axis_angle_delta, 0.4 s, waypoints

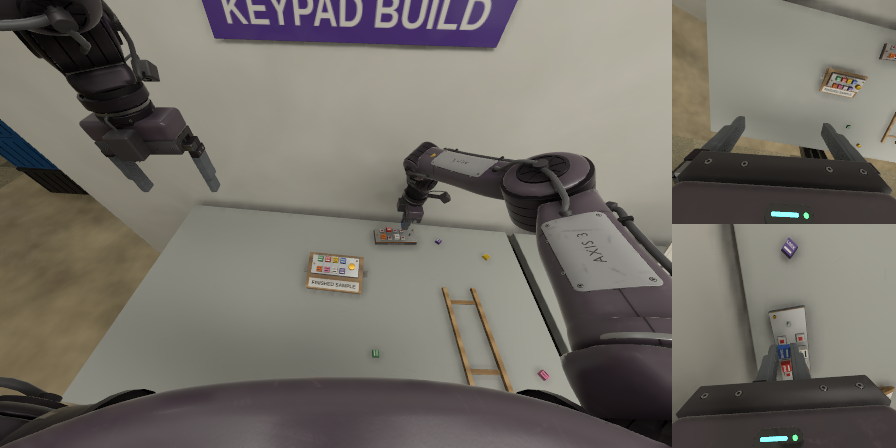R 629 -244 71, -1 0 -100, -100 8 1, 17. L 432 275 431, 0 0 -100, 0 -100 0, 110. Base. Head 0 51. Camera 133 1 694, 62 0 -78, 0 -100 0

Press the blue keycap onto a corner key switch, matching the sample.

right position: 0.2 -0.1 -2.1; rotation: -0.03 -0.11 0.99 4.3; gripper: 0.0
left position: -0.1 0.0 0.0; rotation: -0.05 -1.00 0.00 0.1
base: 0.0 0.1 0.0
